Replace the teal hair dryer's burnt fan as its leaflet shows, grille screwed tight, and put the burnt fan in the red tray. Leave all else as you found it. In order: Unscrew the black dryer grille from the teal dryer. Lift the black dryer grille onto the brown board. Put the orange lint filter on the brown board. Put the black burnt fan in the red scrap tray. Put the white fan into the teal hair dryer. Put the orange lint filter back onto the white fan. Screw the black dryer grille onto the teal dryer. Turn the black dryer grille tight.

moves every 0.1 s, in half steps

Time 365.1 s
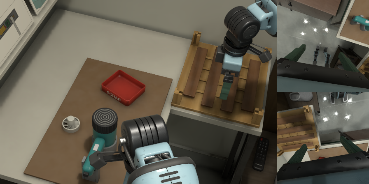C547 R580738481500600500478500402110e652673507 L515717372500600500522500598110e544676302

hold
B505502504
B516505513
B531510525
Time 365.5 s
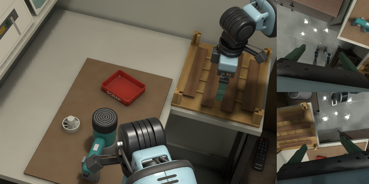C547 R573737478500600500481500402110e646673506 L512717368499600500519500598110e542676300

B543515534
B550518539
B549518539
B542515534
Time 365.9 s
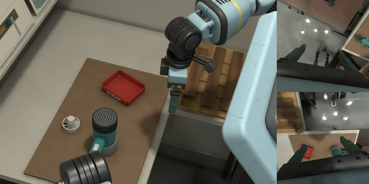C547 R537738465501600500492500400110e610673502 L488718348500600500508500600110e529676285

B529510524
B513505511
hold
hold
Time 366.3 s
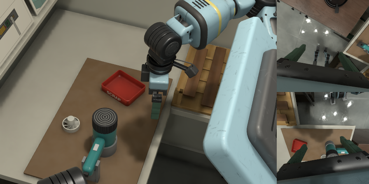C547 R529738461501600500495500400110e595673498 L484717343500600500505500600110e525676278

hold
hold
hold
hold
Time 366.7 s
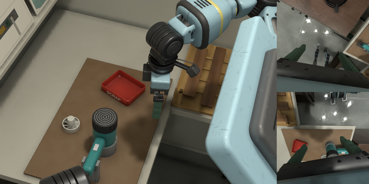C547 R529738461500600500495500400110e596673499 L484718343500600500505500600110e525676278

hold
hold
hold
R476502497500514500476
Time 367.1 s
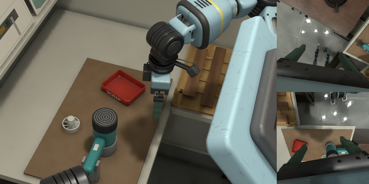C547 R529738461500600500494500400110e596673499 L484718343500600500505500600110e525676278

R452504494500528500500
R441506493500534500500
R440506492499534502500
R441506493499536502500
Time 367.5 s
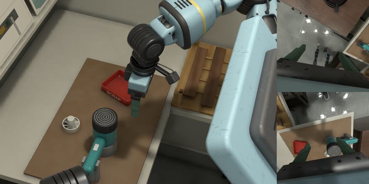C547 R516739459500600500469500405086e585665492 L484718343500600500505500600110e525676278

R440506494500536500500
R440506494500536500500
R439506493499536502500
R440506492499534502500
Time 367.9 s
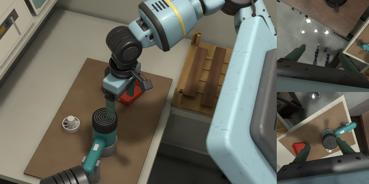C547 R503740458500600500444500417086e573662485 L484717343500600500505500600110e525676278

R441506493500534500500e448504473
R445506495500532500500e454516484
R451506496499530502500e460522490
R472504497499518502500e478512494
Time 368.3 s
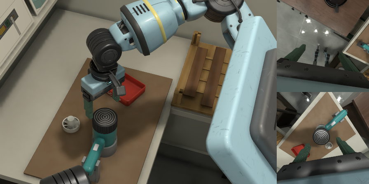C547 R492742456500600500427500432086e563664480 L484718343500600500505500600110e525676278

Re492504498
R500498500
R500500500
R502502501500502500500
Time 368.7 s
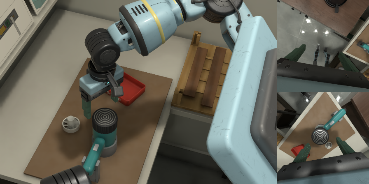C547 R492742456500600500426500433086e562664480 L484717343500600500505500600110e525676278

R511510502500510500500
R517522503500520500500
R512532503500528500500
R504542500500532500500
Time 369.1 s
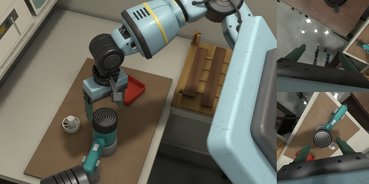C547 R494747457500600500416500446086e563665481 L484717343500600500505500600110e525676278

R500546500500532500500e488520504
R500546500501530498500e488530512
R500540500500528500500
R500530500500522500500
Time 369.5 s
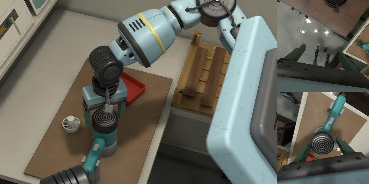C547 R494756457500600500406500466086e560669482 L484717343500600500505500600110e525676278

R502516501500512500500
R500504500
hold
hold
R500500500500500500470
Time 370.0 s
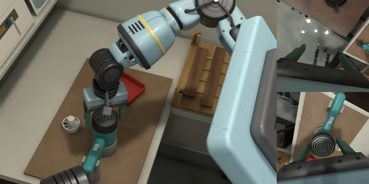C547 R494758457500600500405500468086e559670482 L484717343500600500505500600110e525676278

hold
hold
hold
hold
hold
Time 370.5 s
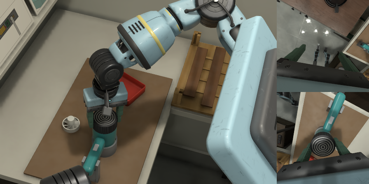C547 R494758457500600500405500469070e559670482 L484717343500600500505500600110e525676278

R500500500500488500500
R500500500500468500500
R501500498500438500500
R501498498500410500500
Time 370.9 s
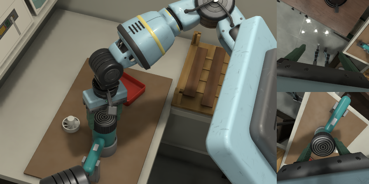C547 R494758457500600500415500448070e560671483 L484718343500600500505500600110e525676278

R501498498500394500500
R501498498500390500500
R501498498500392500500
R500498500502392501500
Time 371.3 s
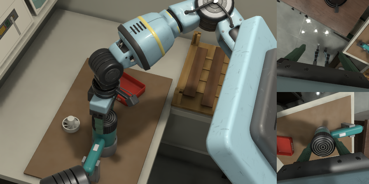C547 R494757457500600500479500402070e560675485 L484717343500600500505500600110e525676278

R500498500502392501500
R500498500500392500500
R500500500500392500500
R500498500499390502500
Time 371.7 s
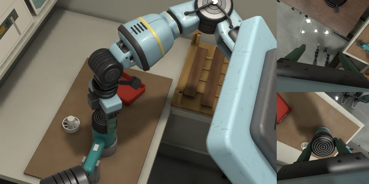C547 R494757457501600500556500417070e560678487 L484717343500600500505500600110e525676278

R500498500499390502500
R500498500499392502500
R501498498499392502500
R499498497499392502500
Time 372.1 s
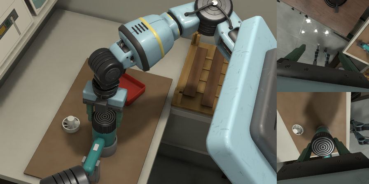C547 R494757457500600500599500484070e561681488 L484717343500600500505500600110e525676278

R499498497499392502500
R500498500499392502500
R500498500499390502500
R498498499499390502500
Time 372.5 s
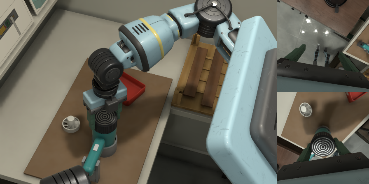C547 R494757457501600500579499561070e561683489 L484718343500600500505500600110e525676278

R499498497499390502500
R499498497499392502500
R501500498499416502500
R501500498497460501500
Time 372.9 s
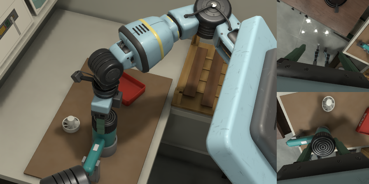C547 R494757457500600501516499599070e561684489 L484717343500600500505500600110e525676278

R500500500497490501500e504508505
hold
hold
R499500497499500502510
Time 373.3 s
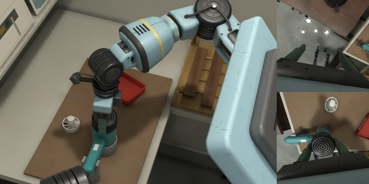C547 R494757457500600501512499599070e561685490 L484717343500600500505500600110e525676278

R499500497499500502509
hold
hold
R500500500498524499500
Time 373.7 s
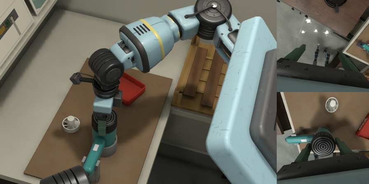C547 R494757456500600501512500599079e561685490 L484717343500600500505500600110e525676278

R500500500498564499500
R500500500500592500500
R500500500500600500500
R500498500500602500500e500498500
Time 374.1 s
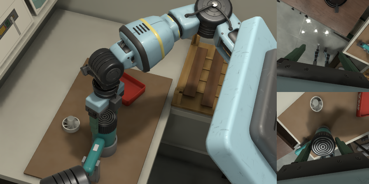C547 R494757456500600500566500575079e561683489 L484717343500600500505500600110e525676278

R502500501498602499500
R502502501498602499500
R499500502501602498500
R498498499501602498500
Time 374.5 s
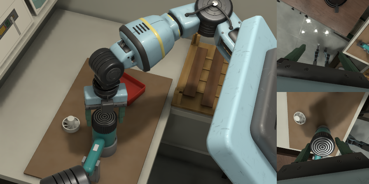C547 R494757457500600500600500508079e561682489 L484718343500600500505500600110e525676278

R500500500500602500500
R500500500498602499500
R500500500498600499500
R500500500500602500500
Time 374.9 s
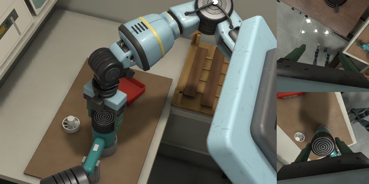C547 R494757457500600500578500437079e561679487 L484717343500600500505500600110e525676278

R500500500500602500500e500490496
R500500500500600500500
R502500501498602499500
R500500500498602499500
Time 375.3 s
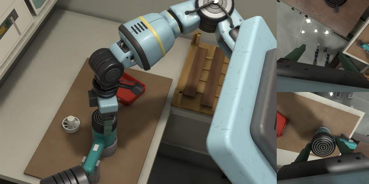C547 R494757457500600500512500401079e561676486 L484717343500600500505500600110e525676278

R500500500500602500500
R500500500500602500500
R500500500498600499500
R500500500498602499500
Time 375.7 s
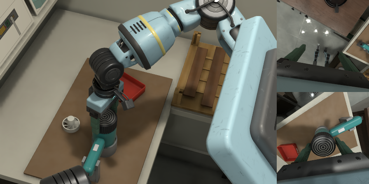C547 R494757457500600500440500420079e560672484 L484717343500600500505500600110e525676278

R500500500500602500500e496488491
R500498500500578500500
R500500500500538500500
hold
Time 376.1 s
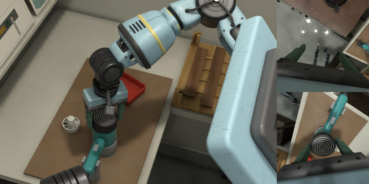C547 R494757457500600500407500463079e560670482 L484717343500600500505500600110e525676278

hold
hold
R500500500500498500477
hold
